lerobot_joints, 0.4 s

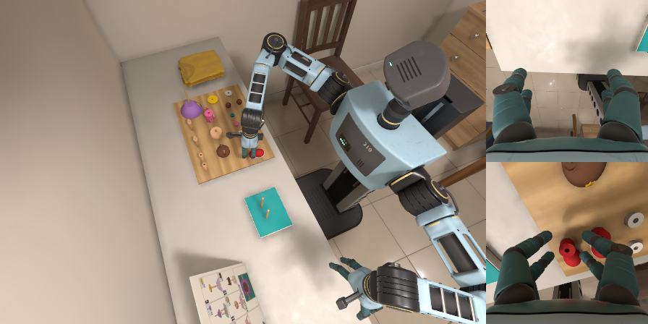R joints 117 58 -118 118 -83 79 -11, 430 -227 60, 5 -2 -100, -39 -92 0, 41, tips 19 -29 131, 19 29 131, -19 29 131, -19 -29 131. L joints 123 80 -95 113 -73 113 -54, 377 362 211, 0 0 -100, 0 -100 0, 112, tips 19 66 131, 19 -66 131, -19 -66 131, -19 66 131. Torso joints 581. Base. Camera 635 244 945, -16 -43 -89, -92 39 -2
{"right_j1.pos": 116.6, "right_j2.pos": 57.9, "right_j3.pos": -118.0, "right_j4.pos": 118.0, "right_j5.pos": -83.2, "right_j6.pos": 78.5, "right_j7.pos": -10.8, "right_grip.pos": 37, "right_thumb_x.pos": 18.6, "right_thumb_y.pos": -28.7, "right_thumb_z.pos": 131.3, "right_index_x.pos": 18.6, "right_index_y.pos": 28.9, "right_index_z.pos": 131.4, "right_middle_x.pos": -18.6, "right_middle_y.pos": 28.8, "right_middle_z.pos": 131.4, "right_ring_x.pos": -18.6, "right_ring_y.pos": -28.8, "right_ring_z.pos": 131.4, "left_j1.pos": 123.0, "left_j2.pos": 80.2, "left_j3.pos": -95.2, "left_j4.pos": 112.9, "left_j5.pos": -73.5, "left_j6.pos": 112.7, "left_j7.pos": -54.2, "left_grip.pos": 100, "left_thumb_x.pos": 18.6, "left_thumb_y.pos": 66.1, "left_thumb_z.pos": 131.0, "left_index_x.pos": 18.6, "left_index_y.pos": -66.1, "left_index_z.pos": 131.0, "left_middle_x.pos": -18.6, "left_middle_y.pos": -66.1, "left_middle_z.pos": 131.0, "left_ring_x.pos": -18.6, "left_ring_y.pos": 66.1, "left_ring_z.pos": 131.0, "t1.pos": 581.0, "forward.pos": 0.0, "left.pos": 0.0, "turn_left.pos": 0.0}

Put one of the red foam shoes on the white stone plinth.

{"right_j1.pos": 114.2, "right_j2.pos": 57.7, "right_j3.pos": -119.1, "right_j4.pos": 118.0, "right_j5.pos": -85.8, "right_j6.pos": 76.1, "right_j7.pos": -10.2, "right_grip.pos": 37, "right_thumb_x.pos": 18.6, "right_thumb_y.pos": -29.7, "right_thumb_z.pos": 131.2, "right_index_x.pos": 18.6, "right_index_y.pos": 29.1, "right_index_z.pos": 131.4, "right_middle_x.pos": -18.6, "right_middle_y.pos": 29.1, "right_middle_z.pos": 131.4, "right_ring_x.pos": -18.6, "right_ring_y.pos": -29.1, "right_ring_z.pos": 131.4, "left_j1.pos": 123.0, "left_j2.pos": 80.2, "left_j3.pos": -95.2, "left_j4.pos": 112.9, "left_j5.pos": -73.5, "left_j6.pos": 112.7, "left_j7.pos": -54.2, "left_grip.pos": 100, "left_thumb_x.pos": 18.6, "left_thumb_y.pos": 66.1, "left_thumb_z.pos": 131.0, "left_index_x.pos": 18.6, "left_index_y.pos": -66.1, "left_index_z.pos": 131.0, "left_middle_x.pos": -18.6, "left_middle_y.pos": -66.1, "left_middle_z.pos": 131.0, "left_ring_x.pos": -18.6, "left_ring_y.pos": 66.1, "left_ring_z.pos": 131.0, "t1.pos": 581.0, "forward.pos": -0.1, "left.pos": -0.1, "turn_left.pos": 0.0}
